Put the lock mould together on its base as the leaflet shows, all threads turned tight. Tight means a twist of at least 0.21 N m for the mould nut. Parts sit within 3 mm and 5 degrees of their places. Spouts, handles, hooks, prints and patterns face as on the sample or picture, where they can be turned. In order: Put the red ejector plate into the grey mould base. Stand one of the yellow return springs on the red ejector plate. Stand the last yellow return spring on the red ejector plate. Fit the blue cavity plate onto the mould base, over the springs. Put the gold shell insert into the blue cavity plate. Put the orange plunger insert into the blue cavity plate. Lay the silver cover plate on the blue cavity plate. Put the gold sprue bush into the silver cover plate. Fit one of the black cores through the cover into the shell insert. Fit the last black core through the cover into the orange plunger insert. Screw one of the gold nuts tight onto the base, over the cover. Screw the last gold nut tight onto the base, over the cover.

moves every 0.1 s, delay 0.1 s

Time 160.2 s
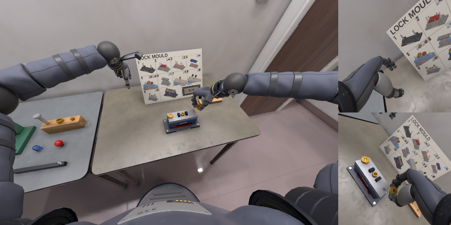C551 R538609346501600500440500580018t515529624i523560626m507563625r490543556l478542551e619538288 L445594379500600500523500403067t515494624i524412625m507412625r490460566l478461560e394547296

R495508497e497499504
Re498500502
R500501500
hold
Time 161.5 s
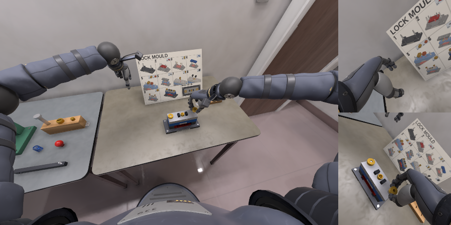C551 R533612344499600500437499577018t515529624i523560626m507563625r490543556l478542551e618538291 L445594379500600500523500403067t515494624i524412625m507412625r490460566l478461560e394547296

R499503500
R500504499
R500505499
R500505500
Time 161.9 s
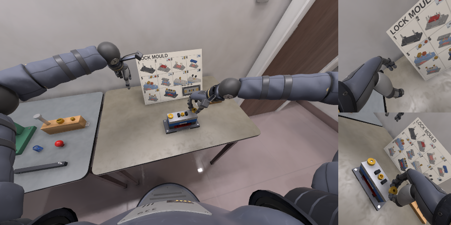C551 R533613344499600499437500577018t515529624i523560626m507563625r490543556l478542551e617539291 L445594379500600500523500403067t515494624i524412625m507412625r490460566l478461560e394547296

R500505500
R500504500
hold
hold
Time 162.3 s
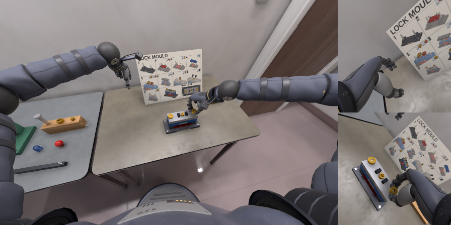C551 R533615345499600500437499577018t515529624i523560626m507563625r490543556l478542551e617540292 L445594379500600500523500403067t515494624i524412625m507412625r490460566l478461560e394547296

hold
R490501505t502514496i499493498m499493498
R481501509500500499500t500501500i500500501m500499500
R479500512501500499500t500501500i500505501m500504501
R483500514t499503499i501508501m501507501
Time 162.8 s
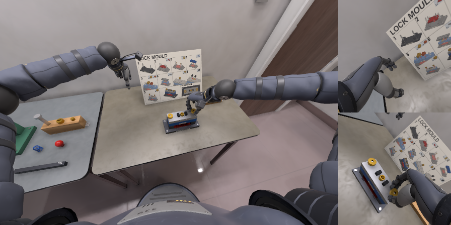C551 R531616346499600499437500578018t515524625i523555624m506559624r490543556l478542551e613540296 L445594379500600500523500403067t515494624i524412625m507412625r490460566l478461560e393548297

R492500516t497503499i500506500m500507501
R500500515t496497499i500511500m500509500r500499502l500499501
R507500512t496491499i500513500m500509500r500497503l501498505
R511500509t495489500m500507500r500498506l500499503
